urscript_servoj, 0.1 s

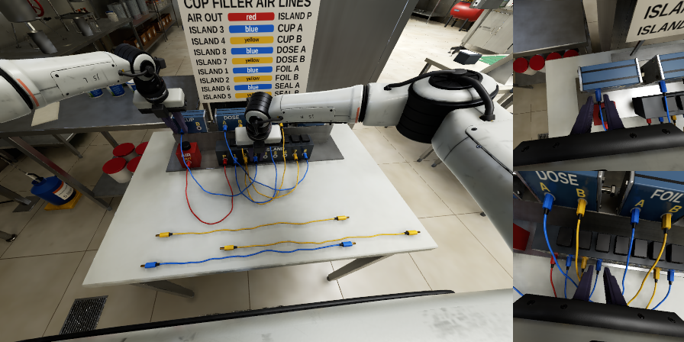R joints 92 14 -107 78 -104 66 -111, 595 -48 914, 35 1 -94, 1 -100 0, 24. L joints 99 25 -108 58 -87 65 -146, 693 223 987, 34 0 -94, 0 -100 0, 24. Torso joints 404. Base. Head -5 50. Camera 147 -7 1368, 64 -6 -77, -9 -100 0
servoj([1.6102, 0.2463, -1.8636, 1.3603, -1.8112, 1.1531, -1.9380]) # right
rq_move(207) # right
servoj([1.7214, 0.4379, -1.8873, 1.0039, -1.5113, 1.1362, -2.5544]) # left
rq_move(207) # left
set_torso([0.404])
set_base([0.000, 0.000, 0.0000])
set_head([-0.0943, 0.8723])

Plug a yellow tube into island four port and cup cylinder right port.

servoj([1.7027, 0.2977, -1.8667, 1.4895, -1.7675, 1.2070, -1.8539]) # right
servoj([1.7694, 0.4878, -1.8996, 1.1228, -1.5285, 1.1591, -2.4620]) # left
